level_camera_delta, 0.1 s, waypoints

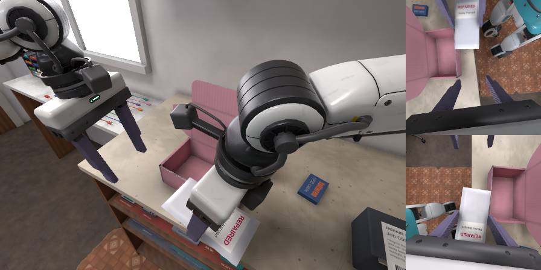R 14 340 182, -18 97 16, 61 -1 80, 86. L -159 302 274, 17 98 1, -47 9 -88, 75. Base. Camera 472, 0 65 76, 100 0 0

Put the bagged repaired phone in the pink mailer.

R477500546501505501485 L500500501500500500500 B500500500
